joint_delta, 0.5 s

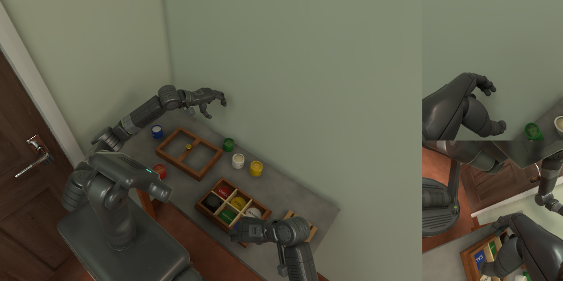R joints 38 53 -27 128 102 -89 -72, 314 -163 136, 25 18 -95, -58 81 0, 61, tips 15 8 124, 24 84 125, 6 85 126, -10 40 66, -22 39 60. L joints 55 45 -28 103 50 -62 24, 610 229 256, 40 -24 -88, -88 18 -44, 61, tips 15 -9 124, 24 -85 126, 7 -84 125, -10 -40 66, -21 -39 60. Torso joints 256. Camera -45 -315 1072, 49 42 -76, 66 -75 1

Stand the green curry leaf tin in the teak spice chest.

R500500499500500500500501t500500500i500500500m500500500r500500500l500500500 L565448394385544481276501t500500500i500500500m500500500r500500500l500500500
